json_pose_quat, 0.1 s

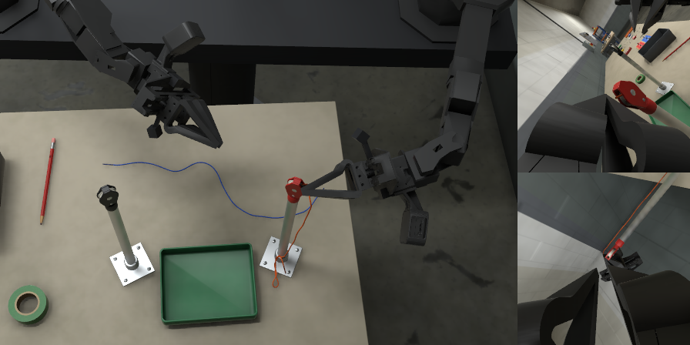R 542 0 304, 64 77 -7, -50 35 -79, 12. L 627 133 311, 28 -95 -12, -36 1 -93, 0. Camera 1031 22 1178, -45 4 -89, 1 100 4
{"right": {"position": [0.542, 0.000, 0.304], "rotation": [0.682, -0.571, 0.456, -0.012], "gripper": 0.012}, "left": {"position": [0.627, 0.133, 0.311], "rotation": [0.022, 0.234, -0.711, 0.663], "gripper": 0.000}}

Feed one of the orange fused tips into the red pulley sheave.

{"right": {"rotation": [0.682, -0.572, 0.455, -0.013]}, "left": {"position": [0.625, 0.134, 0.313], "rotation": [-0.035, 0.245, -0.705, 0.665]}}
